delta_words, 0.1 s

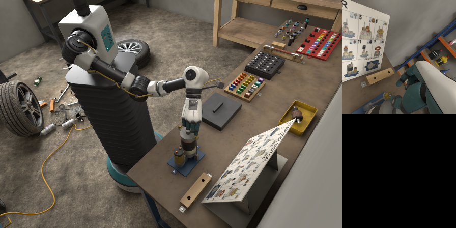R 34 736 580, -2 99 -12, -15 -12 -98, 12, tips 15 28 124, 16 65 125, 6 44 74, -10 40 66, -22 39 59. Base. Camera 970, -7 73 68, 100 10 0

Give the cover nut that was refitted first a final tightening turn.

R left 15 up 1 near 7 ccw 2 open 13t500487500i500514500m500500499r500500500l500500500
